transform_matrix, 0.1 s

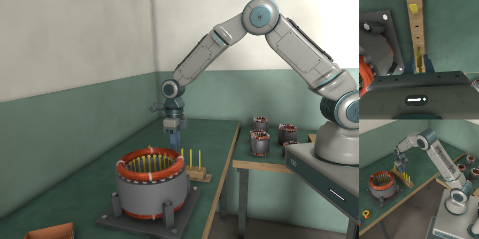R 568 -205 118, 1 0 -100, -44 -90 0, 24. Base. Camera 650 639 459, -12 -96 -27, -99 13 -4
matrix: 0.899 -0.437 0.012 0.568 -0.437 -0.899 -0.001 -0.205 0.012 -0.004 -1.000 0.118; gripper: 0.024
base: 0.000 0.000 0.000

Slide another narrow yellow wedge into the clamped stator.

matrix: 0.899 -0.437 0.012 0.569 -0.437 -0.899 -0.001 -0.205 0.012 -0.004 -1.000 0.117; gripper: 0.000
